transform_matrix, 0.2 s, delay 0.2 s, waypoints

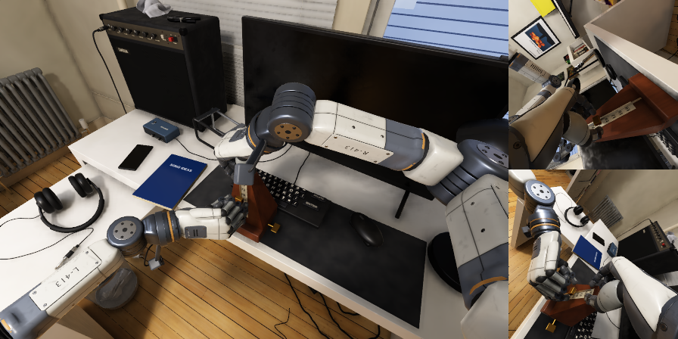R 462 -80 952, 12 -12 -99, 70 71 0, 6, tips 15 32 125, 16 61 125, 6 44 75, -10 40 66, -21 39 60. L 451 -66 882, 70 -69 -17, 70 71 0, 15, tips 15 -26 124, 15 -68 125, 6 -43 75, -10 -41 66, -21 -39 59. Camera 119 -21 1315, 69 -18 -70, -26 -97 0
right matrix: -0.701 0.703 0.120 0.462 0.693 0.711 -0.120 -0.080 -0.169 -0.001 -0.986 0.952; gripper: 0.006; thumb: 0.015 0.032 0.125; index: 0.016 0.061 0.125; middle: 0.006 0.044 0.075; ring: -0.010 0.040 0.066; little: -0.021 0.039 0.060
left matrix: -0.116 0.703 0.702 0.451 0.121 0.711 -0.692 -0.066 -0.986 0.004 -0.167 0.882; gripper: 0.015; thumb: 0.015 -0.026 0.124; index: 0.015 -0.068 0.125; middle: 0.006 -0.043 0.075; ring: -0.010 -0.041 0.066; little: -0.021 -0.039 0.059

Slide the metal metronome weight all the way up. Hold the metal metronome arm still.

right matrix: -0.698 0.706 0.119 0.463 0.696 0.708 -0.120 -0.082 -0.169 0.000 -0.986 0.946; gripper: 0.004; thumb: 0.015 0.035 0.125; index: 0.016 0.059 0.125; middle: 0.006 0.044 0.074; ring: -0.010 0.040 0.067; little: -0.022 0.039 0.059
left matrix: -0.117 0.700 0.704 0.454 0.129 0.714 -0.689 -0.070 -0.985 0.010 -0.174 0.880; gripper: 0.014; thumb: 0.015 -0.028 0.124; index: 0.015 -0.065 0.125; little: -0.021 -0.039 0.060
